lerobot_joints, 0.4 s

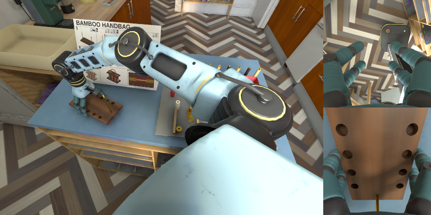R joints 91 12 -126 43 -62 67 104, 617 -168 32, 0 0 -100, -20 98 0, 111, tips 19 -63 132, 19 64 132, -19 63 132, -19 -64 132. L joints 155 67 -118 117 -54 109 -41, 344 281 369, 0 0 -100, 0 -100 0, 40, tips 19 28 131, 19 -28 131, -19 -28 131, -19 28 131. Torso joints 759. Base. Head -51 54. Camera 102 -54 569, 37 -45 -81, -77 -63 0
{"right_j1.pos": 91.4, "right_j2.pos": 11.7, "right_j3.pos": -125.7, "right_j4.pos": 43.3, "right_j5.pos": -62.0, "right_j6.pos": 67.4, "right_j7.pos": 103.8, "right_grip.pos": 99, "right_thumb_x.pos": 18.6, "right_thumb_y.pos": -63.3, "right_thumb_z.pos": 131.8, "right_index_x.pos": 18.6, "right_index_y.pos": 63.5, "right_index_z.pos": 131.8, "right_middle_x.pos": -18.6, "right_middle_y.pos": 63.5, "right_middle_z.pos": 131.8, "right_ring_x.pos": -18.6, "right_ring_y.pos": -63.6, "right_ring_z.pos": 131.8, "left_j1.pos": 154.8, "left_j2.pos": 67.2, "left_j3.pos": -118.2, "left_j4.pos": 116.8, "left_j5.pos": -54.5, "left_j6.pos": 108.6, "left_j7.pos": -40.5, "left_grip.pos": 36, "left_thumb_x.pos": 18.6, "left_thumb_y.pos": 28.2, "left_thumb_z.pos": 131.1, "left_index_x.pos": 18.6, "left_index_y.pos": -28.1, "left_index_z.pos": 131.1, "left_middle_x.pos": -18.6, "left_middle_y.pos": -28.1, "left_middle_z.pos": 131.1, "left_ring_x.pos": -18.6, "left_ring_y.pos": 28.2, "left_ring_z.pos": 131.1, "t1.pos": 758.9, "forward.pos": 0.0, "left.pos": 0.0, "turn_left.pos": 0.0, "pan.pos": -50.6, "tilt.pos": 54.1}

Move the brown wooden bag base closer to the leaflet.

{"right_j1.pos": 101.5, "right_j2.pos": 39.4, "right_j3.pos": -126.0, "right_j4.pos": 80.1, "right_j5.pos": -75.0, "right_j6.pos": 63.3, "right_j7.pos": 97.0, "right_grip.pos": 86, "right_thumb_x.pos": 18.6, "right_thumb_y.pos": -47.1, "right_thumb_z.pos": 135.6, "right_index_x.pos": 18.6, "right_index_y.pos": 38.7, "right_index_z.pos": 136.6, "right_middle_x.pos": -18.6, "right_middle_y.pos": 38.6, "right_middle_z.pos": 136.7, "right_ring_x.pos": -18.6, "right_ring_y.pos": -38.8, "right_ring_z.pos": 136.9, "left_j1.pos": 154.9, "left_j2.pos": 67.4, "left_j3.pos": -118.2, "left_j4.pos": 116.8, "left_j5.pos": -54.5, "left_j6.pos": 108.6, "left_j7.pos": -40.6, "left_grip.pos": 36, "left_thumb_x.pos": 18.6, "left_thumb_y.pos": 27.6, "left_thumb_z.pos": 131.3, "left_index_x.pos": 18.6, "left_index_y.pos": -27.6, "left_index_z.pos": 131.6, "left_middle_x.pos": -18.6, "left_middle_y.pos": -27.6, "left_middle_z.pos": 131.6, "left_ring_x.pos": -18.6, "left_ring_y.pos": 27.6, "left_ring_z.pos": 131.5, "t1.pos": 759.0, "forward.pos": 0.1, "left.pos": 0.0, "turn_left.pos": 0.0, "pan.pos": -50.6, "tilt.pos": 54.1}
